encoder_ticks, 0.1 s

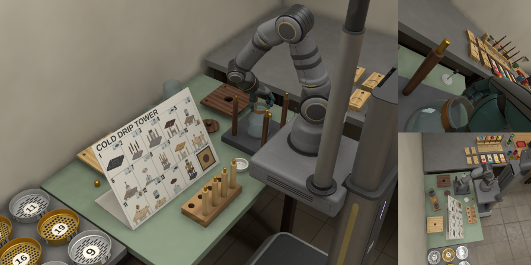R joints -24 15 -24 133 -30 58 143, 309 -92 152, 0 0 -100, -52 -85 0, 46, tips 13 10 104, 21 69 106, 5 69 105. Torso joints 575. Base. Camera -425 1202 1237, 48 -61 -63, -79 -61 -1
1773,2218,1776,3563,1707,2705,3678,46,13,10,104,21,69,106,5,69,105,575,0,0,2048

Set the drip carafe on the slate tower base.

1773,2215,1775,3564,1706,2706,3678,31,13,19,103,20,66,105,5,64,104,575,0,0,2048
